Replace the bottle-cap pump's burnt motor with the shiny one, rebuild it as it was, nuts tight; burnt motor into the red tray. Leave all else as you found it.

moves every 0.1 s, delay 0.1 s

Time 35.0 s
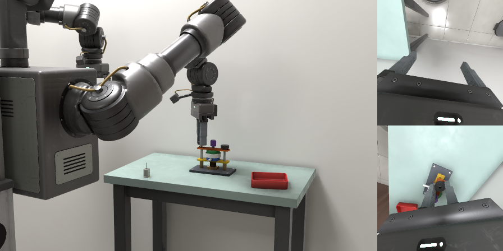C510 R511576609500600500476500597024e520485550 L417548656500600500412500548110e360473629

hold
hold
R500493500
R499487500500503500500
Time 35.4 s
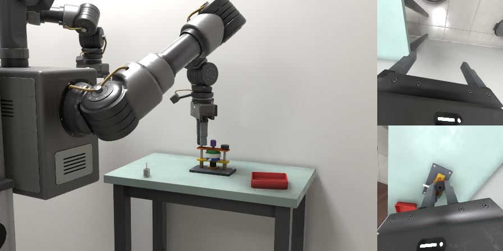C510 R511575609500600500475500597024e520484549 L417548656500600500412500548110e360473629

R498483501500510500500
R497484501500520500500
R495491502500533500500
R494500502500544500500
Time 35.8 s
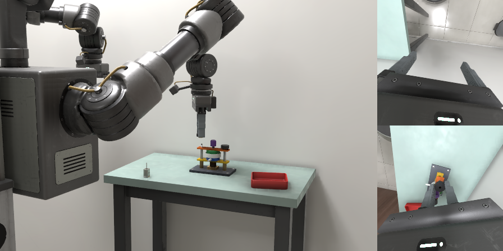C510 R509569609500600500505500600024e519483549 L417548656500600500412500548110e360473629

R494505502500549500500
R494505503500552500500
R493504503500552500500
R492504503500553500500e499505505
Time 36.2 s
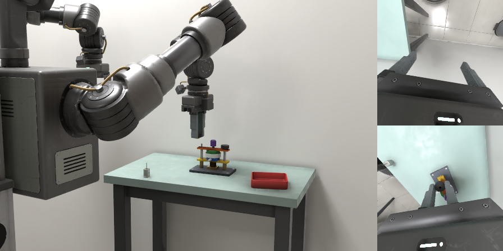C510 R507571611500600500572500569024e521488551 L417548656500600500412500548110e360473629

R492505503500552500500e497501504
R492504503501552500500e499504504
R493504503501552500500e498502504
R493504503500553500500e497502505
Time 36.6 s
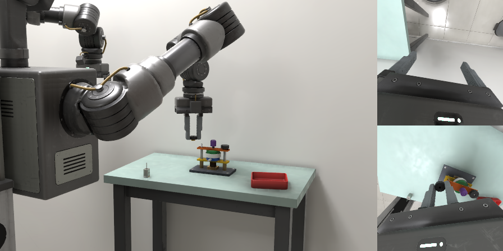C510 R503573612500600500600500498024e520489553 L417548656500600500412500548110e360473629

R493504503500552500500e498504506
R493505503500552500500e497502505
R493505502500553500500e498503505
R493505502500553500500e497502504
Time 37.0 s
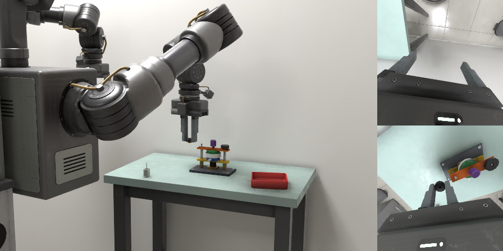C510 R500575613500600500570500428024e518490556 L417548656500600500412500548110e360473629

R493510502500549500500e498506506
R494518502500543500500e502513507
R496530502500531500500
R498538502500519500500
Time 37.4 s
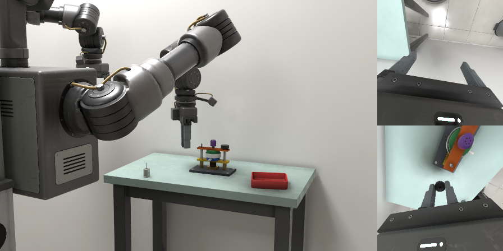C510 R498581614500600500519500402024e518493558 L417548656500600500412500548110e360473629

R499535501501509500500
R499526500
R499516499500500500500
R500510499
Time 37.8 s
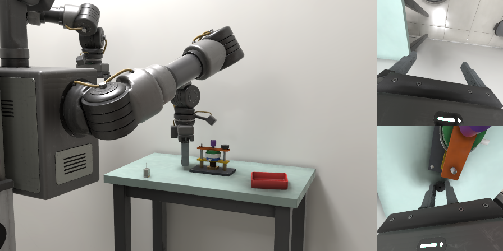C510 R497595614500600500507500400024e521504562 L417548656500600500412500548110e360473629

hold
R500501500
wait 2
R500501500500500500511
hold
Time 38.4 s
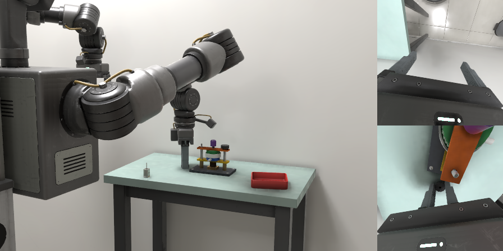C510 R498596614500600500507500400028e521505562 L417548656500600500412500548110e360473629

hold
hold
R500499500
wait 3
R500493500
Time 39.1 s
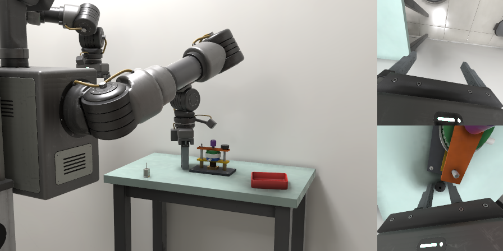C510 R498596614500600500507500400035e521505562 L417548656500600500412500548110e360473629

R500485500
R500471499500501500500
R501460499500503500500e495474490
R505459497500512500500e495471487
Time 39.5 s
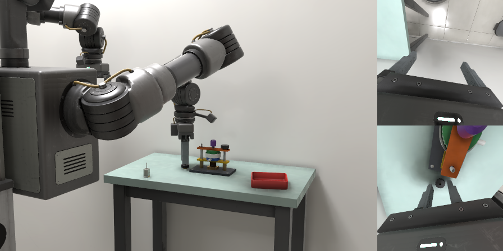C510 R498588614500600500506500400035e520498559 L417548656500600500412500548110e360473629

R510464495500523500495e496473486
R517474493500535500500e501481485
R521484492500543500500e504487485
R523489491500547501500e508494486
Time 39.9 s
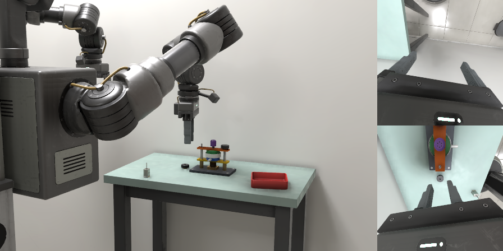C510 R503574612501600500467500406030e520489553 L417548656500600500412500548110e360473629

R523490490500549500500e508495486
R523490490500548500500e507494487
R522490491500548500500e507495488
R522490491500549500500e505494488
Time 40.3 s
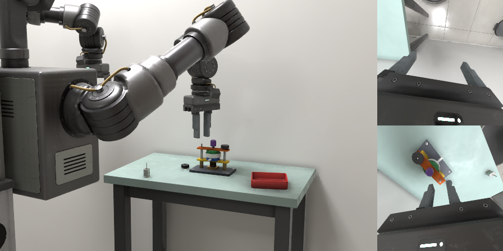C510 R513570608500600500413500451030e523487547 L417548656500600500412500548110e360473629

R523490490500549500500e505496488
R523490490500548500500e504494488
R522491491500546500500e504495490
R519497492500540500500e507501492
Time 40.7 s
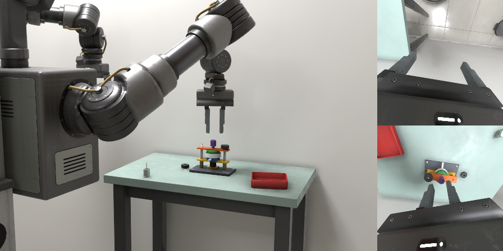C510 R523565604500600500402500521030e525484542 L417548656500600500412500548110e360473629

R514507494500532500500e509509495
R509521497500520500500
R504531498500509500500
R501528499
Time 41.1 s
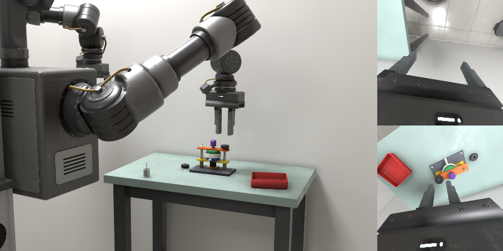C510 R528571602500600500418500558030e530490541 L417548656500600500412500548110e360473629

R500519500
R499509500500500500500
hold
hold
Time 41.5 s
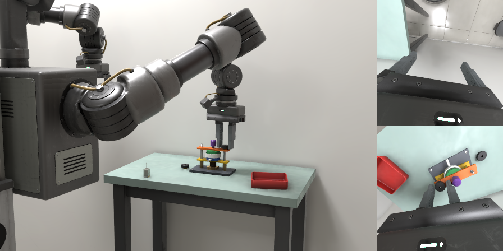C510 R528578601500600500419500559030e532494542 L417548656500600500412500548110e360473629

hold
R500500500500500500470
hold
hold
hold
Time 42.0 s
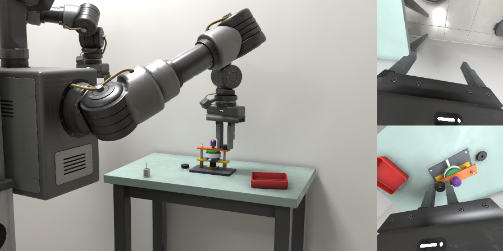C510 R528578601500600500419500559024e531494542 L417548656500600500412500548110e360473629

hold
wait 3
R500499500500495500500
R500500500500487500500
R500500500500469500500e496493500
